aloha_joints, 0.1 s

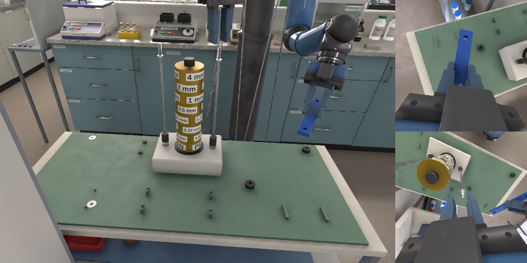R joints -34 65 45 1 -110 154, 616 155 400, -2 0 -100, -87 49 2, 24. L joints 30 5 109 17 -83 -27, 531 400 231, 58 0 -82, 0 -100 0, 27. Torso joints 832. Base. Camera 1188 435 547, -72 -42 -56, -52 86 2
[0.520, 0.083, 1.909, 0.294, -1.449, -0.479, 0.29, -0.599, 1.126, 0.783, 0.015, -1.924, 2.692, 0.25, 0.832, 0.000, 0.000, 0.000]

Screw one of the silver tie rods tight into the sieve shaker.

[0.520, 0.083, 1.910, 0.294, -1.449, -0.479, 0.00, -0.583, 1.199, 0.675, 0.025, -1.923, 2.216, 0.32, 0.832, 0.000, 0.000, 0.000]
